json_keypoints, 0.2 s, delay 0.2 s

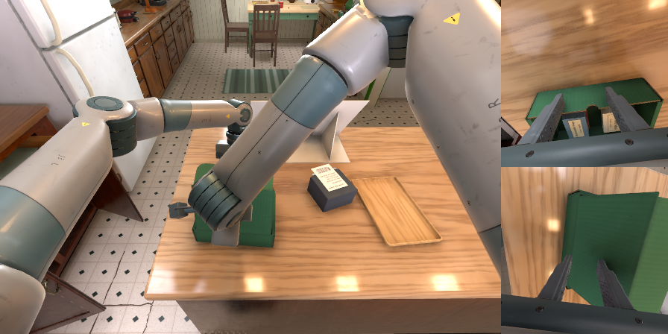R 457 64 158, 45 -1 -89, 89 -2 45, 46. L 637 85 62, -34 1 -94, -2 -100 0, 75. Base. Camera 138 6 661, 71 5 -70, 7 -100 0
{"right": {"points": [403.7, 65.2, 264.8, 428.1, 64.5, 142.9, 486.7, 63.2, 172.2]}, "left": {"points": [677.7, 84.2, 174.4, 635.8, 37.6, 61.6, 637.8, 132.6, 61.6]}, "base": [0.0, 0.0, 0.000]}

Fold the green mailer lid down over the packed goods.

{"right": {"points": [395.2, 65.7, 196.2, 445.2, 65.5, 82.3, 496.2, 64.1, 123.6]}, "left": {"points": [699.1, 83.9, 207.1, 668.0, 37.8, 90.7, 670.0, 132.8, 91.3]}}
